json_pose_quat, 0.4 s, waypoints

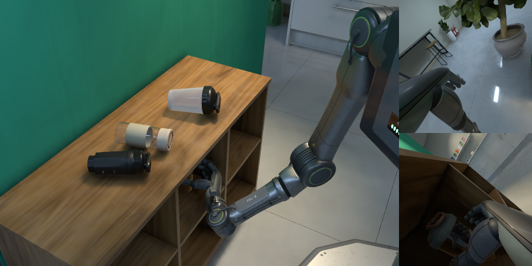R 458 -561 465, 60 -80 -2, -80 -60 1, 102, tips 18 -4 148, 25 115 149, 5 115 149, -15 116 145, -33 116 126. L 729 266 799, 0 0 -100, -100 0 0, 114, tips 18 13 147, 25 -124 148, 5 -125 149, -15 -125 145, -33 -123 122. Camera 703 494 1451, -20 -77 -61, -97 25 0
{"right": {"position": [0.458, -0.561, 0.465], "rotation": [0.315, 0.641, -0.315, 0.625], "gripper": 0.102, "thumb": [0.018, -0.004, 0.148], "index": [0.025, 0.115, 0.149], "middle": [0.005, 0.115, 0.149], "ring": [-0.015, 0.116, 0.145], "little": [-0.033, 0.116, 0.126]}, "left": {"position": [0.729, 0.266, 0.799], "rotation": [0.000, 0.707, -0.707, -0.001], "gripper": 0.114, "thumb": [0.018, 0.013, 0.147], "index": [0.025, -0.124, 0.148], "middle": [0.005, -0.125, 0.149], "ring": [-0.015, -0.125, 0.145], "little": [-0.033, -0.123, 0.122]}}

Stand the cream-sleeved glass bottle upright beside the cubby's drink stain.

{"right": {"position": [0.435, -0.496, 0.472], "rotation": [0.204, 0.571, -0.501, 0.617], "index": [0.025, 0.116, 0.149], "ring": [-0.015, 0.117, 0.145]}}
